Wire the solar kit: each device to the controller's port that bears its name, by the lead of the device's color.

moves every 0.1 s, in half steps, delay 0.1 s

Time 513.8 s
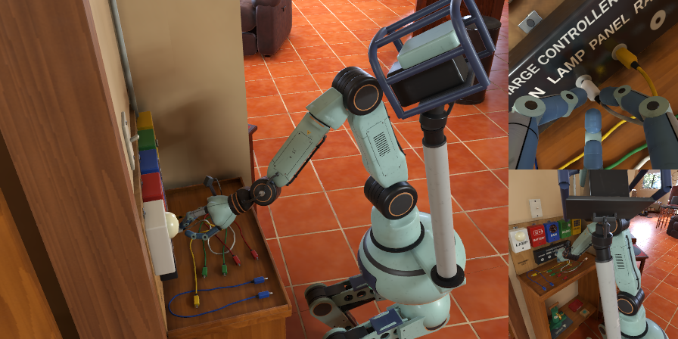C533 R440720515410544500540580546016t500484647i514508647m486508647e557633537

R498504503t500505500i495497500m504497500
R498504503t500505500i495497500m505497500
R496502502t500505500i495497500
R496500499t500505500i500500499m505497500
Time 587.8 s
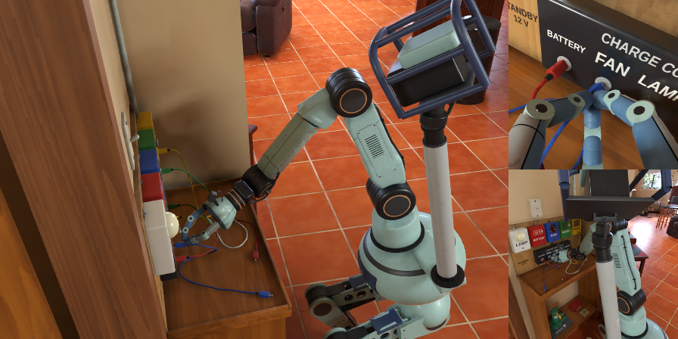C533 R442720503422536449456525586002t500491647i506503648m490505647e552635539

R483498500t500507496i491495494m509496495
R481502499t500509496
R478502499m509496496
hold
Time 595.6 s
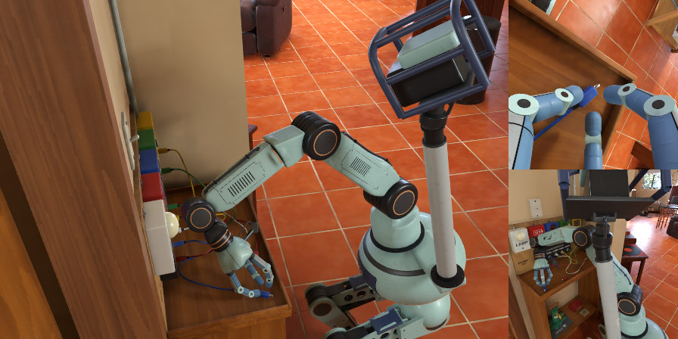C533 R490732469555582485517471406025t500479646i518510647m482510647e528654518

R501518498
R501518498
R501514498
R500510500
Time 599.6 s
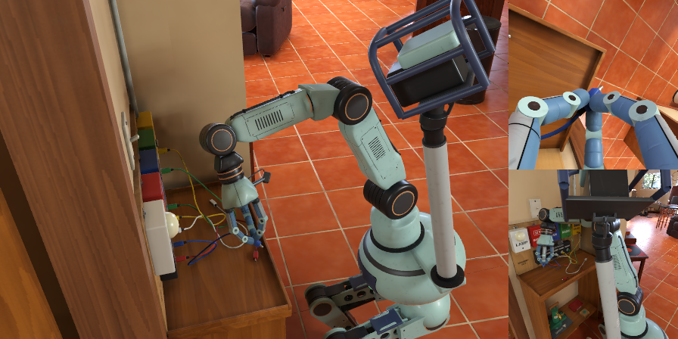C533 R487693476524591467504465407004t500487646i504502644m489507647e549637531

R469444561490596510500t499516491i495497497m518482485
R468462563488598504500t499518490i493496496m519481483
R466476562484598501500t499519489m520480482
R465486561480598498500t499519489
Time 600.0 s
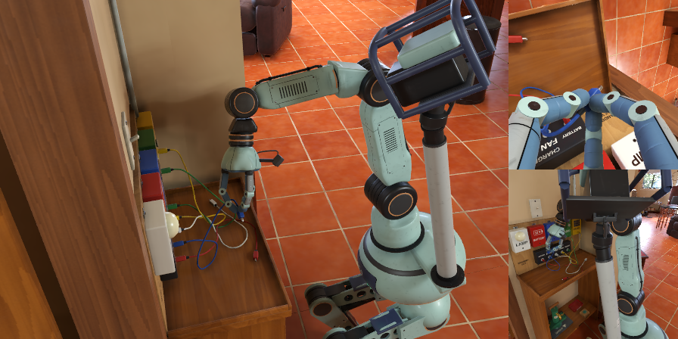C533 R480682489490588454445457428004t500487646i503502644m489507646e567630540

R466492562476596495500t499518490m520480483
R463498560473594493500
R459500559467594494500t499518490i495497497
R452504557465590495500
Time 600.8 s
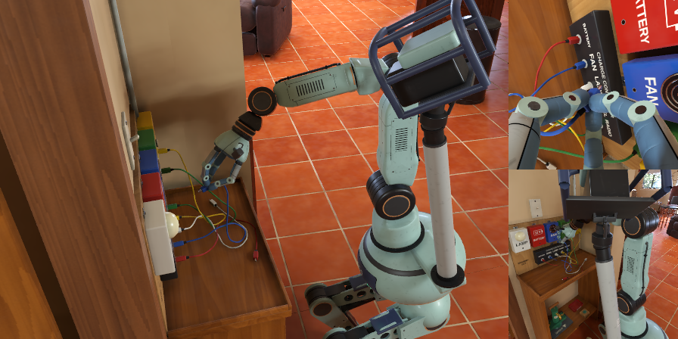C533 R457682514437570465428465559004t500487646i503502644m489507646e583628541

R416522514467548499500t499518489
R431520500481524499500t499518489
R451518493494508498500t498518490i497498499
R475510494t498516491i499499499m517482485
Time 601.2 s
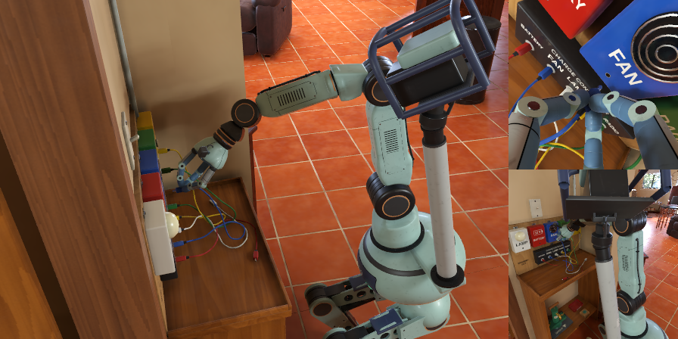C533 R441686517429565471448481584004t500487646i503502644m489507646e572629540

Rt499513493i500499500m514484488
Rt499513493
Rt499515492m516483487
Rt499515492
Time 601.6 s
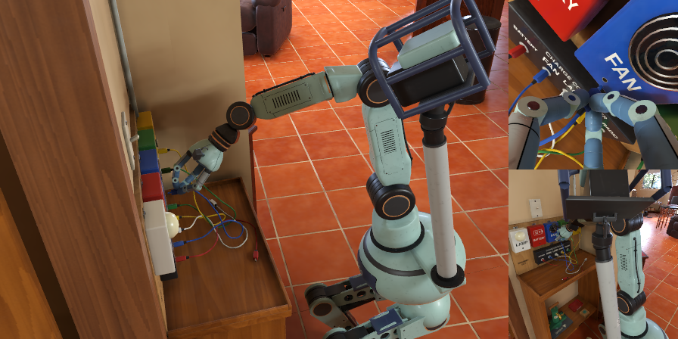C533 R439686517429565471449481584004t500487646i504502644m489507646e568630540

Rt499515492
Rt499515492
R500500500499500502500t499515492
R498502499t499515492
R497502498499502504500t499515492
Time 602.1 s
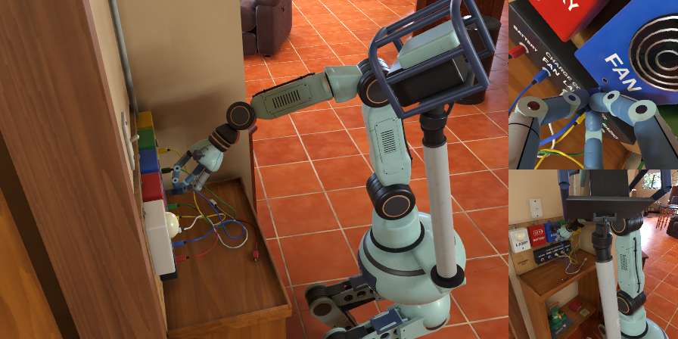C533 R439686517429564471449481584004t500487646i504502644m489507646e568630540

R495502497498502506500t499515492
R495502497498502506500t499515492
R492500497t499515492
R492500497t499515492
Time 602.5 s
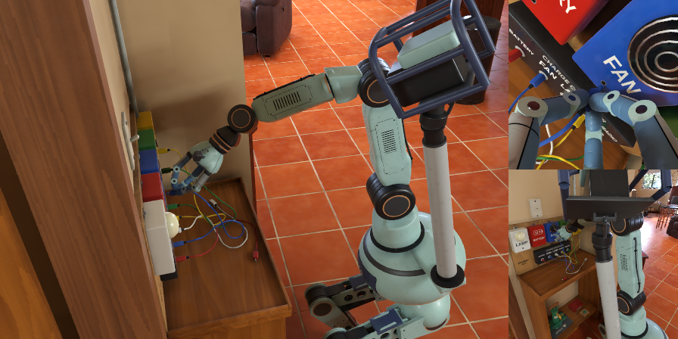C533 R438687516426562472451480585004t500487646i504502644m489507646e569630540

R492500497t499515492
R492500497t499515492
R491500499t499514492
R491500499t499516491i498499499m517482485
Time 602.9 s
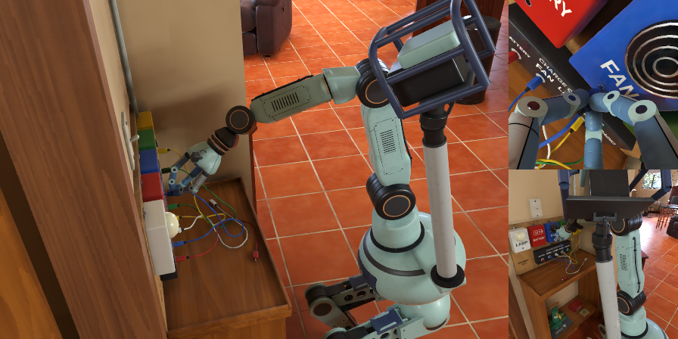C533 R437687516426561472451480585004t500487646i504502644m489507646e567630540

Rt499518490i497498498m519481483
R494502498t498518490i495497497m520481483
Rt498518490i496498498
Rt498518490m519480483
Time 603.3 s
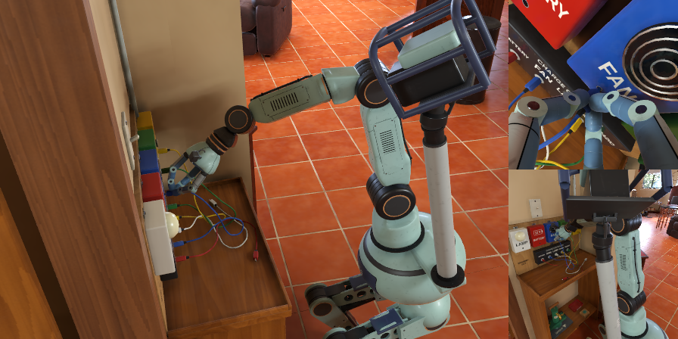C533 R436686516426561472451480585004t500487646i504502644m489507646e567630540

Rt498523486i493496496m524478478
R494504498t498525484i490494494m527477475
R492506497t498525484m527476474
R491506496t498524485m526477475
R488508496t498524485
R486508495t498524485i491495494
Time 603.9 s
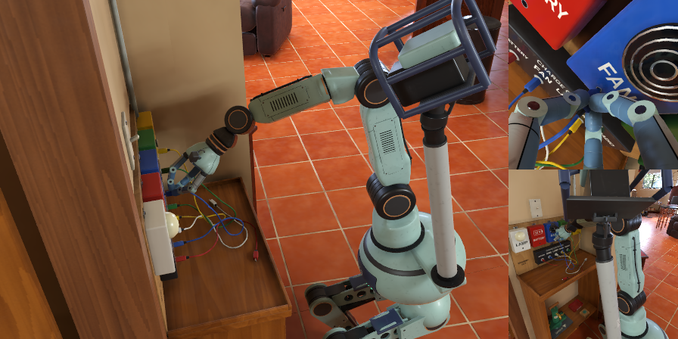C533 R436686515426561472451480585003t500487646i503502644m489507646e566630540

R485510494t498524485i491495495m526477475
Rt498524485i492495495
Rt499519489i494497497m522484483
R494506498t500507497i498499499m508493495
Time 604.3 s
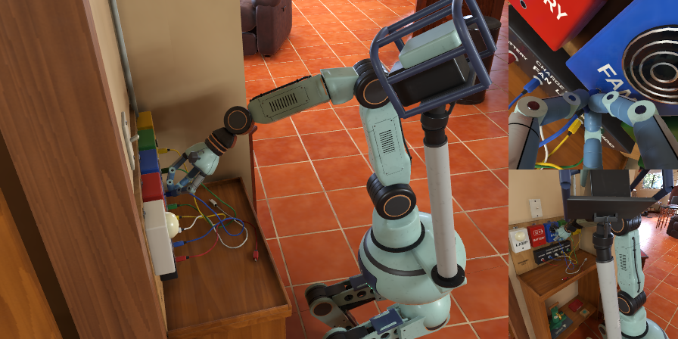C533 R435687515426561472451480585003t500487646i503501643m489506646e566630540

R499502502t500499500i501500500m499500500
R502500501t500497500i502501500m498501500
hold
R507500500498500506500
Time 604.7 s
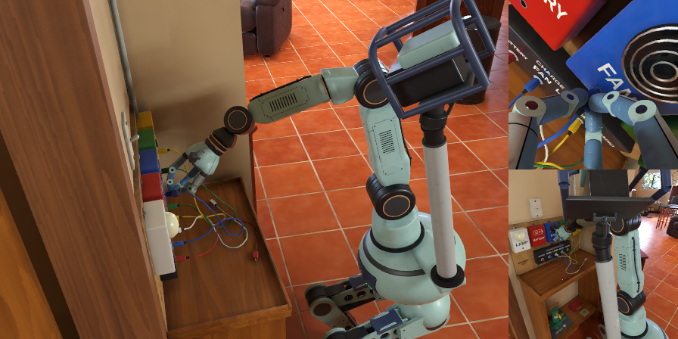C533 R435687515426561472451480585006t500485646i504502643m487508647e566630540

R513500502496502512500
R516500502497502515500t500502500
R516500502497502515500m500499499
R516502502495504514500m500498499
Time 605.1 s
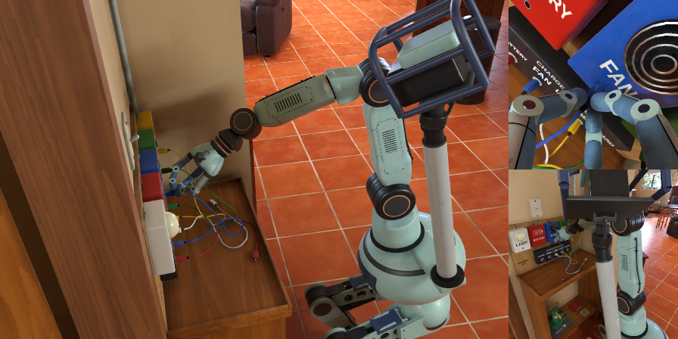C533 R437686516422555471453478586009t500484646i505503644m486509646e570629540

R515500503496504512500i505503501m500499500
R509502504500502507500t500499501i507504502m500500501
Rt500498501i507504502m500501501
Ri505503502
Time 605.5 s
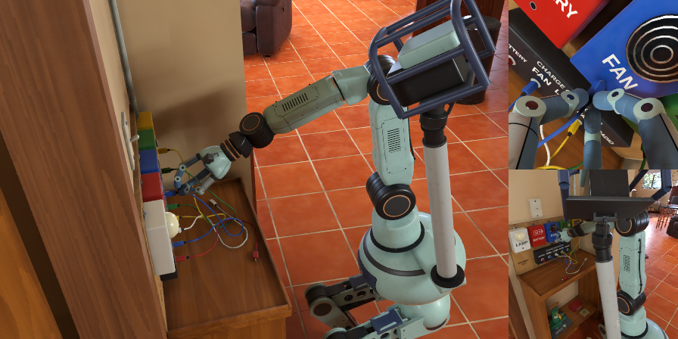C533 R440686516417548472457476587010t500486646i508504644m486507646e574629541

hold
Rt500505500i497499501m504498500
R498502499
R498504499t500506500i495498500m505497500
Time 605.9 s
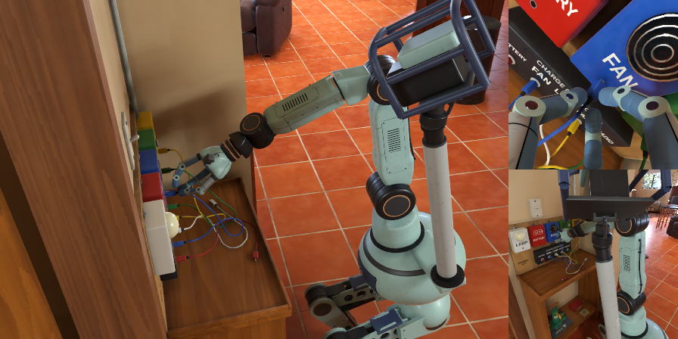C533 R440686516417548472457476587014t500485647i513507647m487508647e574629541

R497506498t500505500i495497500m505497500
R497506498t500505500i495497500m505497500
R494502498t500502500i495497500m501500500
R491498499t500500499i495497499
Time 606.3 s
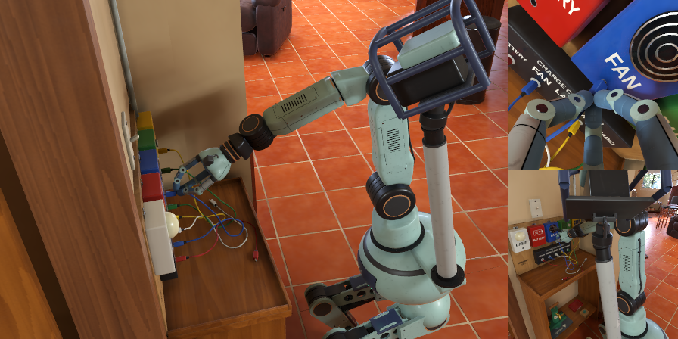C533 R440687516417548472457476587002t500491647i507504647m492505647e574629541

R488498499i494496499
R490498500t500507497i493496496m508495496
R488496499t500509497i492496495m510495495
R485496497t500508497m510495495
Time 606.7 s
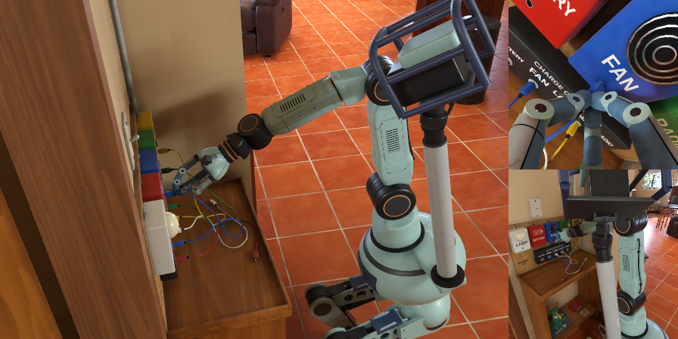C533 R439687516417548472457476587000t500491647i503502647m490505647e572629540

R483498496
R483500496
hold
hold
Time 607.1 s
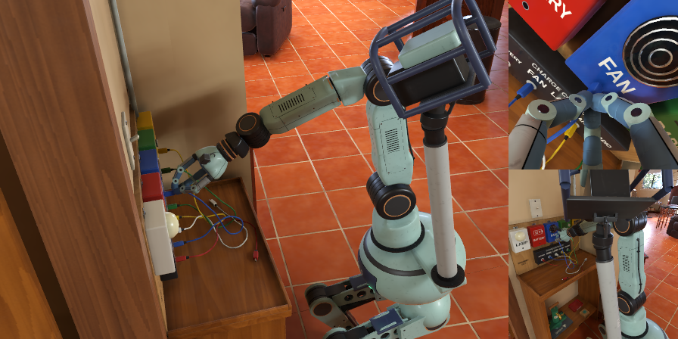C533 R438686516417548472457476587000t500492647i503503647m490505648e572629540

hold
hold
R495500497t500506497i496496496m510496495
R506500499t500502498i501499498m506498497
R512500501t500493499i510504500m497503499
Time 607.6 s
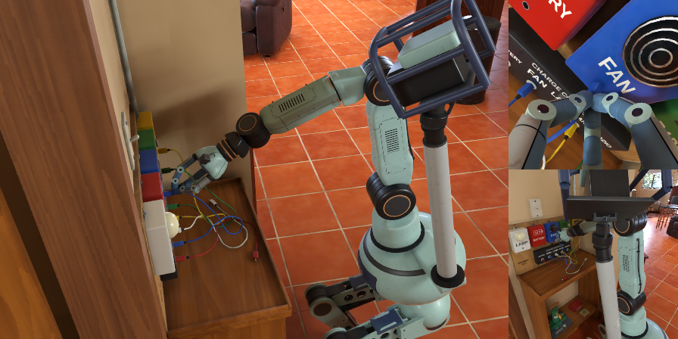C533 R438686516417548472457476587000t500492647i503504646m490505647e572629540

R518498505500498500500t500495499i508503500m498501499
R536492511508496503500t500489500i512506501m491505500
R555484519520490507500
R561478531546476511500
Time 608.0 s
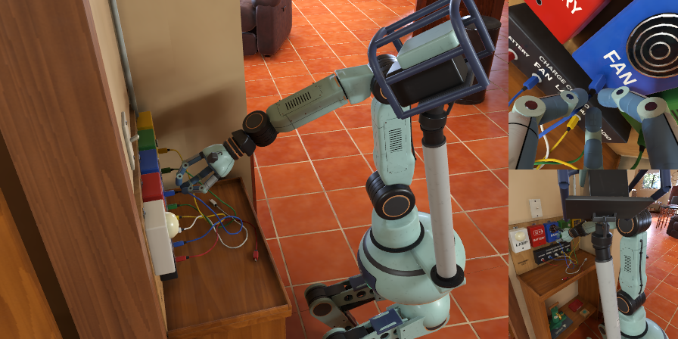C533 R444685518417548472455471585017t500483646i514508646m486508646e577628541

R557480540571464514500
R545486544583460514500
R534490549586460514500
R521494549586460509500
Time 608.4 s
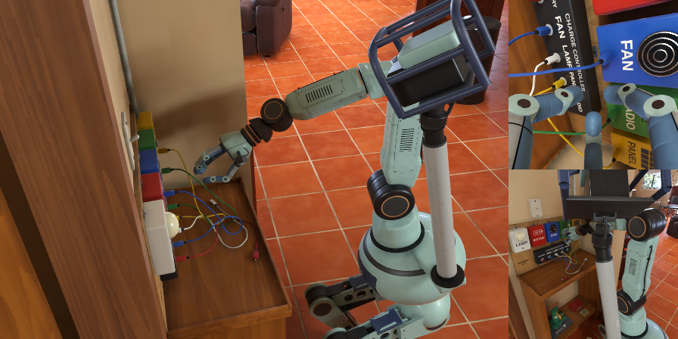C533 R455681526418552477443431545025t500479646i518510647m482510647e590628540

R514496549585460504500
R505498548583460500500
R501500547584458498500
R498502548584458498500
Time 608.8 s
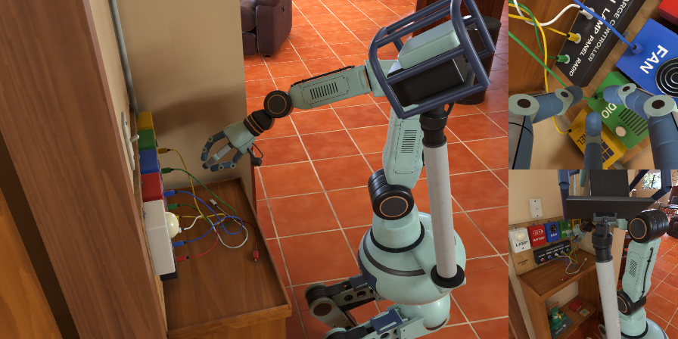C533 R458681536421560487442420485025t500479646i518510647m482510647e593628538

R498502545583458497500
R494506543584458496500
R493510544585458491500
R493516541582456487500
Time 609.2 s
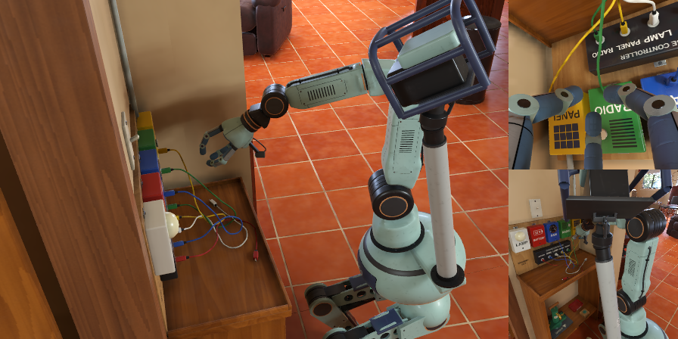C533 R458682547425566505458458420025t500479646i518510647m482510647e591628538

R494522540581456482500
R493530537579456478500
R493536534577456471500
R494544530574458464500
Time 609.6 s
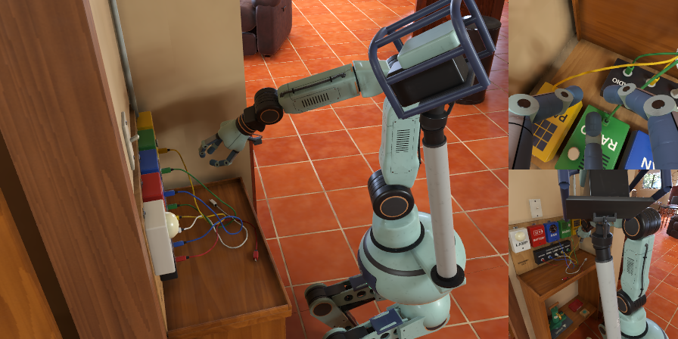C533 R456688556431569521488518402025t500479646i518510647m482510647e586628539

R495552528572458460500
R495562524566462456500
R494576523557468454500
R493594520535482461500
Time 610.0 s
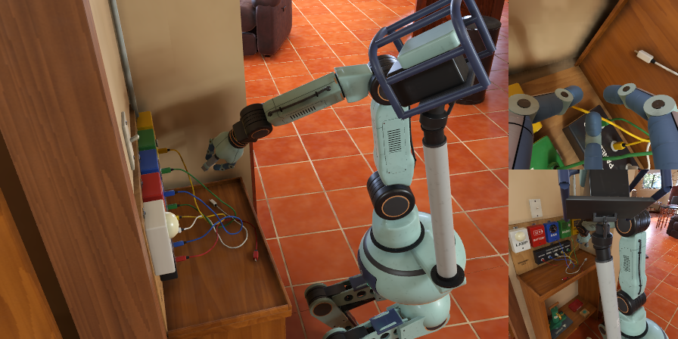C533 R456700562444573539529561426025t500479646i518510647m482510647e575628540

R495608518514498470500
R498606513505504476500
R498596506502502480500
R499572502500500486500
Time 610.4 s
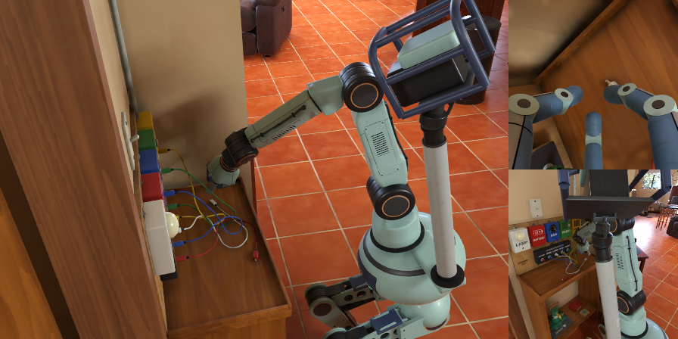C533 R455720566458579546544561434025t500479646i518510647m482510647e559632540

R500550500500500490500
R500526500
R500508500
R500500500498500499500
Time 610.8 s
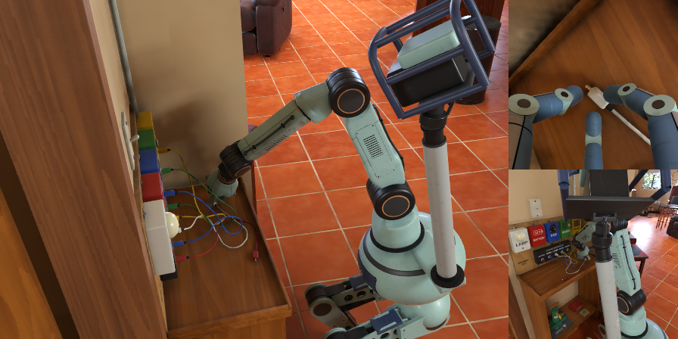C533 R455732566465582546549558435025t500479646i518510647m482510647e551635539

hold
R500500500
hold
R498506499
R494514498
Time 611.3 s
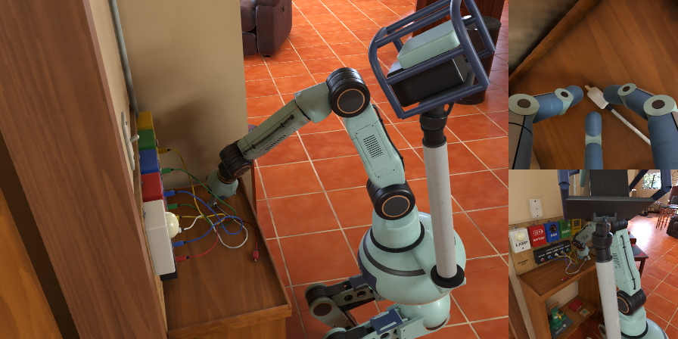C533 R455732566465582545549557434025t500479646i518510647m482510647e551635539

R494518498
R497518500
R499514502
R500510500
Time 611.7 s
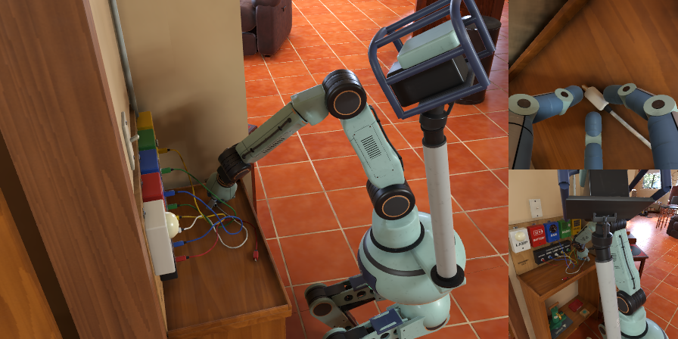C533 R454735566466582545549557434025t500479646i518510647m482510647e548636539

R500506500
R500504500
hold
Ri500502500
Rt500504500i495499500m504499500
Ri496499500
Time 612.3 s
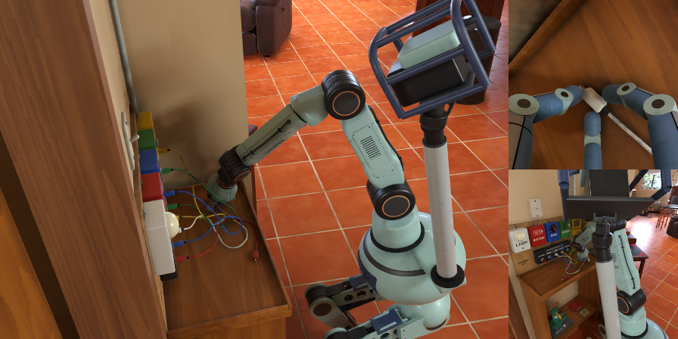C533 R454736566465582545549557434024t500479646i518509646m483509646e548637539

Rt500504500i496499500
Rt500504500i496498500m504499500
R500500500t500504500i496498500
Rt500504500i500501500m499501500
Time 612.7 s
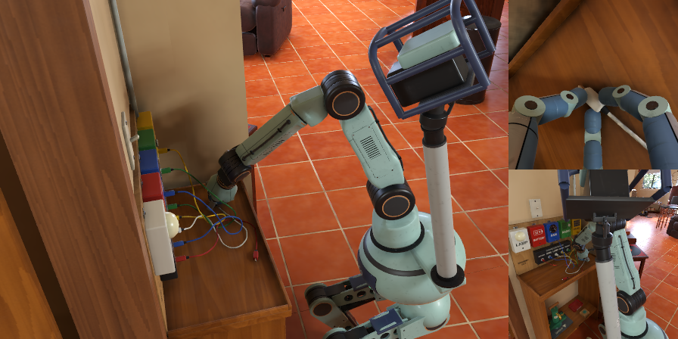C533 R454737566465582545549557434014t500485646i513507647m486507646e548637539

Rt500504500
Rt500504500m499501500
Rt500501500i499500500
Rt500503498i493497497m506497498
Rt500504497i492496496m507497497
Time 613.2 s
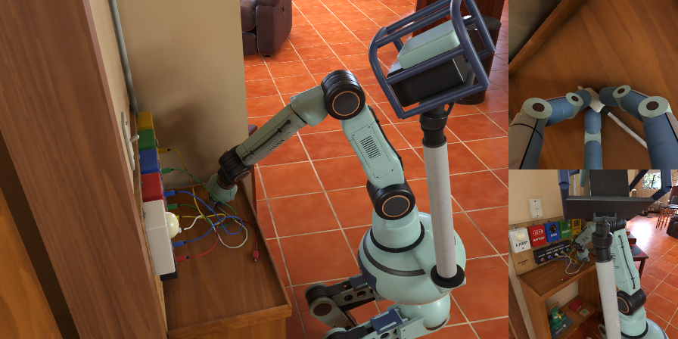C533 R454737566465582545549557434012t500489647i513507647m485508646e548637539

Rt500505498m507497497
R500502500t500505498i492496497m508497497
Rt500505498i491496496m509496496
R500504500
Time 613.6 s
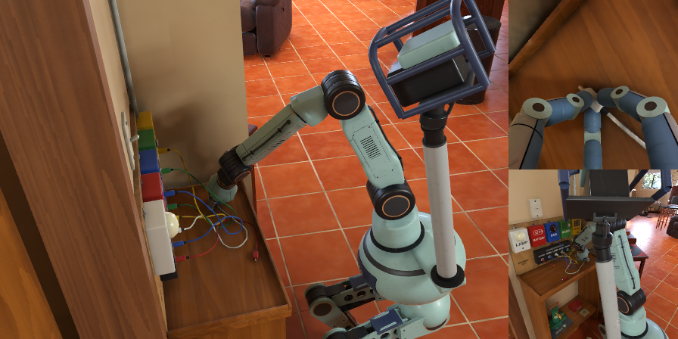C533 R454737566465582546549557434009t500491646i512506646m487506646e548637539

hold
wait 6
R499502502
R500492500
R500480500
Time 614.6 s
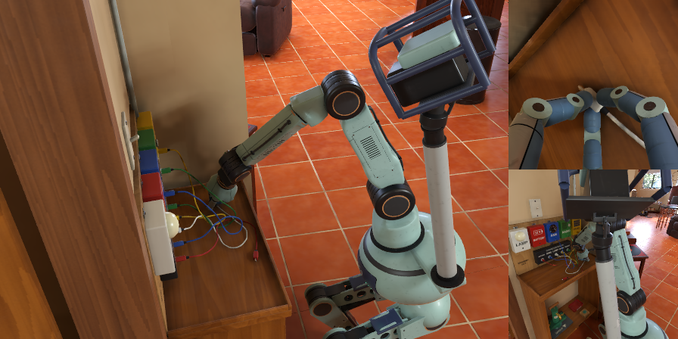C533 R454737566465582546549557434008t500491646i512506646m487506646e548637539

R500466500i489496494m511496494
R500462500t500504498i488495493m512495493
R500474500i487495493m513495493
Rt500505497i486495492m514495492
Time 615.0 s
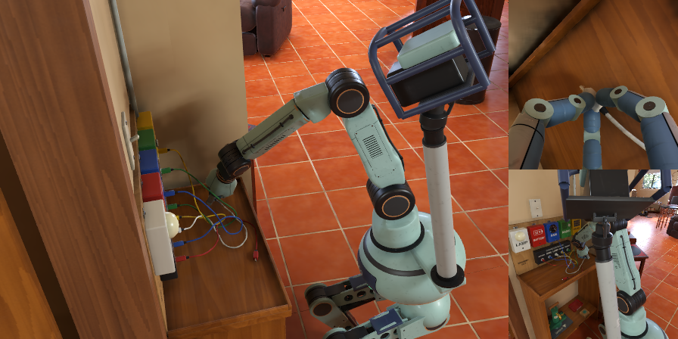C533 R454731566465582545549557434006t500493645i512505646m487506646e551635539

Rt500506497i485495492m515495492
Rt500505497
R500494500502500501500t500506497i482494490m517494491
R500472500501500506500t500507496i481493489m518493489
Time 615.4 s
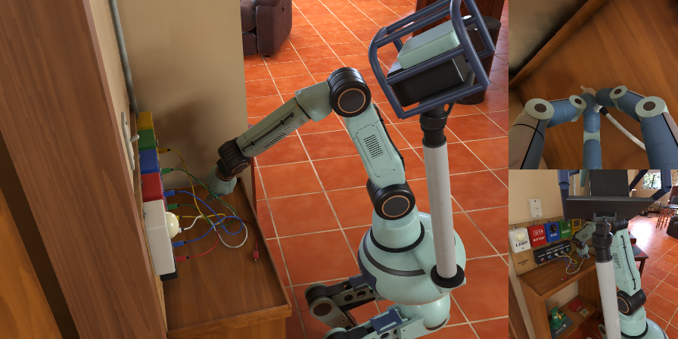C533 R454729566465582545549557434005t500494644i511505645m488505645e551635539

R502444497499498512500i480493488m520493488
R505418489499498519500t500508496i479492488m521492488
R505402479498496520500i478492487m522492487
R506398467497492522500i478492486
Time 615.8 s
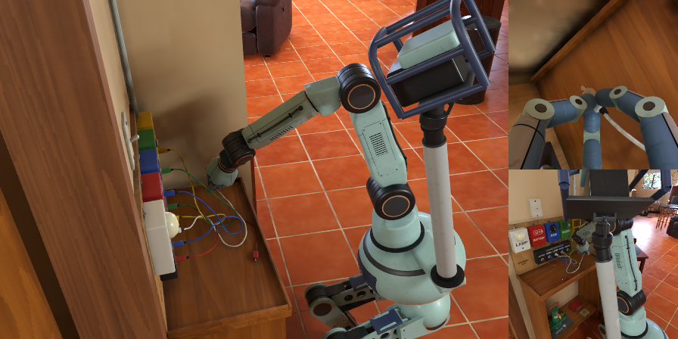C533 R454718565458579545545561435004t500495644i511505645m488505645e559632540

R510402458497488522500m522492486
R513410443493482520500
R514422432493476517500i477493485m522493486
R516434421491472516500
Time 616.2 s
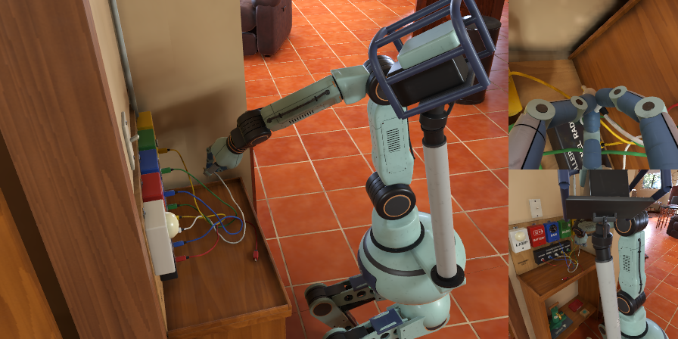C533 R456697555442572538541566437004t500495644i511505646m488505645e575628541

R518446412489468512500t500506496m523493486
R518460405491462509500
R520472399493460507500
R521482397491460506500t500506497
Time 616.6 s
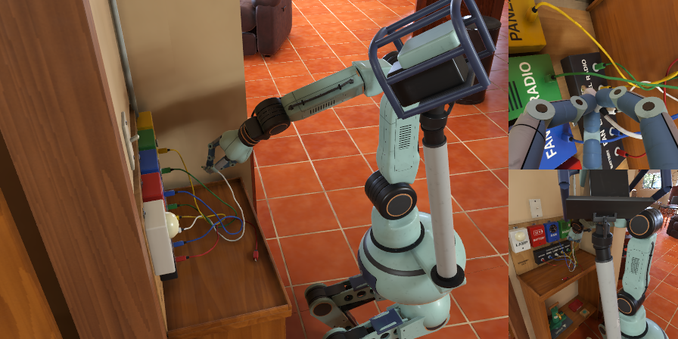C533 R459684536429568518549566443004t500495643i511505645m488505645e587628545

R519490396492458504500i476493485m523493485
R519498393493458503500t500505497m524493485
R517500392496460502500
R512502393496462502500i476494485
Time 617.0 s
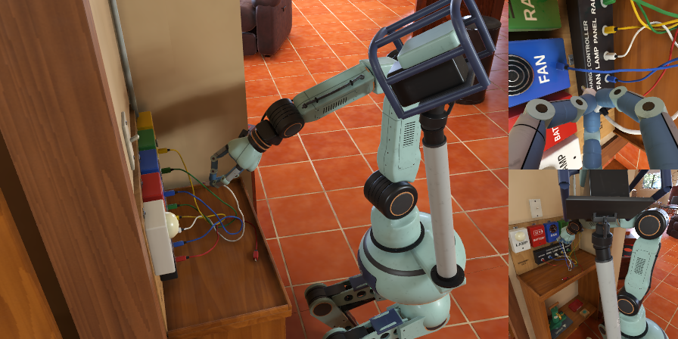C533 R464681513425565493561566457004t500495643i511505645m488505645e590628550

R508504391496462502500t500505498
R503508392496464502500t500504498
R497510390496466502500
R484512391496470502500
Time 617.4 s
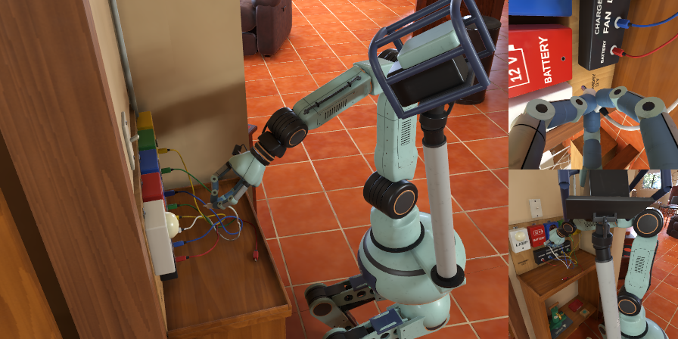C533 R466681492427564474569567471004t500495644i511505645m488505645e584628551

R472516397496474502500
R459522412498482503500m525493484
R448524431499490502500t500503498
R449522454t500503499m524494485
